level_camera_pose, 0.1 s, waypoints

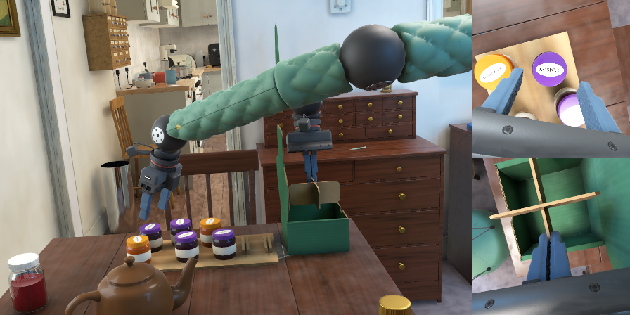R 169 368 1284, 0 95 -30, -100 0 -1, 2. L -234 402 1229, -31 94 16, 45 0 89, 68. Base. Camera 519, -2 23 97, 100 7 0
R542592571500595470400500499002 L441601557469594516545500589068 B500500500

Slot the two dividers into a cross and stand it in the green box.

R540607571499595469400499500000 L437611559469594516545500589068 B500500501
